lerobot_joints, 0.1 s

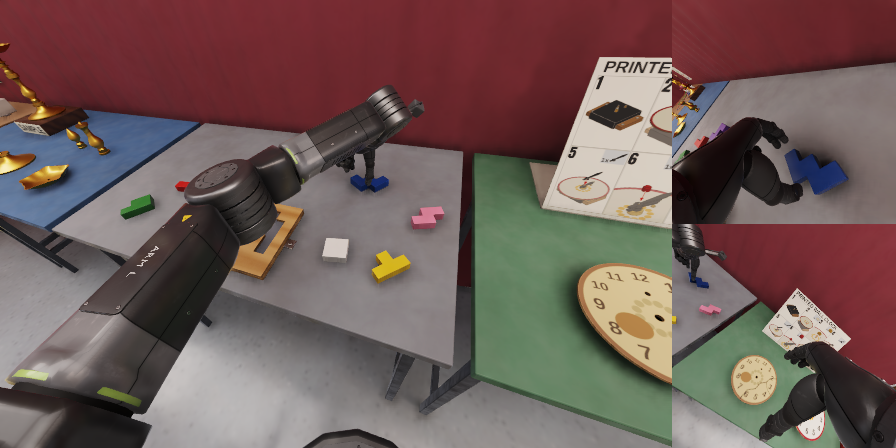R joints 31 113 32 115 -66 89 -145, 366 -346 1093, 0 0 -100, 100 0 0, 96, tips 15 -12 123, 21 106 124, 4 106 125, -13 107 122, -28 104 102. L joints 100 9 -78 48 42 -94 86, 736 155 802, 0 0 -100, -63 -78 0, 63, tips 15 -8 124, 24 -86 126, 6 -86 125, -10 -40 67, -21 -39 60. Torso joints 129. Base. Head 17 33. Camera 205 25 1198, 63 25 -73, 29 -95 -8
{"right_j1.pos": 31.2, "right_j2.pos": 113.3, "right_j3.pos": 32.1, "right_j4.pos": 114.9, "right_j5.pos": -65.9, "right_j6.pos": 89.5, "right_j7.pos": -144.8, "right_grip.pos": 100, "right_thumb_x.pos": 14.9, "right_thumb_y.pos": -12.0, "right_thumb_z.pos": 123.1, "right_index_x.pos": 21.1, "right_index_y.pos": 105.6, "right_index_z.pos": 124.2, "right_middle_x.pos": 3.9, "right_middle_y.pos": 106.3, "right_middle_z.pos": 125.3, "right_ring_x.pos": -12.6, "right_ring_y.pos": 106.7, "right_ring_z.pos": 121.6, "right_little_x.pos": -28.2, "right_little_y.pos": 104.4, "right_little_z.pos": 102.2, "left_j1.pos": 100.4, "left_j2.pos": 9.1, "left_j3.pos": -78.2, "left_j4.pos": 48.5, "left_j5.pos": 42.2, "left_j6.pos": -94.0, "left_j7.pos": 86.2, "left_grip.pos": 66, "left_thumb_x.pos": 15.1, "left_thumb_y.pos": -7.6, "left_thumb_z.pos": 124.4, "left_index_x.pos": 23.9, "left_index_y.pos": -86.1, "left_index_z.pos": 125.6, "left_middle_x.pos": 5.8, "left_middle_y.pos": -85.8, "left_middle_z.pos": 125.3, "left_ring_x.pos": -9.6, "left_ring_y.pos": -40.2, "left_ring_z.pos": 66.5, "left_little_x.pos": -21.1, "left_little_y.pos": -39.1, "left_little_z.pos": 59.6, "t1.pos": 129.2, "forward.pos": 0.0, "left.pos": 0.0, "turn_left.pos": 0.0, "pan.pos": 17.3, "tilt.pos": 33.3}

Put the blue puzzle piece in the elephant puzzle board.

{"right_j1.pos": 31.2, "right_j2.pos": 113.3, "right_j3.pos": 32.1, "right_j4.pos": 114.9, "right_j5.pos": -65.9, "right_j6.pos": 89.5, "right_j7.pos": -144.8, "right_grip.pos": 100, "right_thumb_x.pos": 14.9, "right_thumb_y.pos": -12.0, "right_thumb_z.pos": 123.1, "right_index_x.pos": 21.1, "right_index_y.pos": 105.6, "right_index_z.pos": 124.3, "right_middle_x.pos": 3.9, "right_middle_y.pos": 106.3, "right_middle_z.pos": 125.3, "right_ring_x.pos": -12.6, "right_ring_y.pos": 106.7, "right_ring_z.pos": 121.6, "right_little_x.pos": -28.2, "right_little_y.pos": 104.3, "right_little_z.pos": 102.2, "left_j1.pos": 100.0, "left_j2.pos": 9.0, "left_j3.pos": -78.2, "left_j4.pos": 48.4, "left_j5.pos": 42.1, "left_j6.pos": -93.6, "left_j7.pos": 86.4, "left_grip.pos": 65, "left_thumb_x.pos": 15.1, "left_thumb_y.pos": -8.9, "left_thumb_z.pos": 124.4, "left_index_x.pos": 23.8, "left_index_y.pos": -84.7, "left_index_z.pos": 125.6, "left_middle_x.pos": 5.8, "left_middle_y.pos": -84.3, "left_middle_z.pos": 125.3, "left_ring_x.pos": -9.7, "left_ring_y.pos": -40.5, "left_ring_z.pos": 66.3, "left_little_x.pos": -20.9, "left_little_y.pos": -39.4, "left_little_z.pos": 59.6, "t1.pos": 129.2, "forward.pos": 0.0, "left.pos": 0.1, "turn_left.pos": 0.0, "pan.pos": 17.3, "tilt.pos": 33.2}
